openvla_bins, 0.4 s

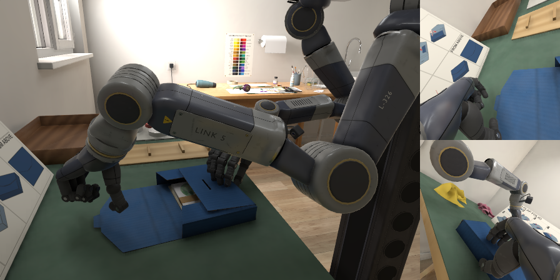R 45 92 589, -33 93 -19, -43 -32 -85, 40, tips 15 19 124, 21 74 125, 4 74 126, -13 75 122, -27 77 109. L -191 119 477, 1 95 32, 88 14 -45, 28, tips 16 -17 107, 16 -77 108, 6 -44 74, -10 -40 66, -22 -39 60. Base. Camera 317, 2 -94 -33

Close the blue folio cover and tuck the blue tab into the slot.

128 128 128 128 128 128 104 128 128 128 128 128 128 128 129 127 128 128 128 128 128 128 120 152 132 128 100 116 76 128 128 128 128 128 128 128 128 128 128 128 128 128 128 128 128 128 128
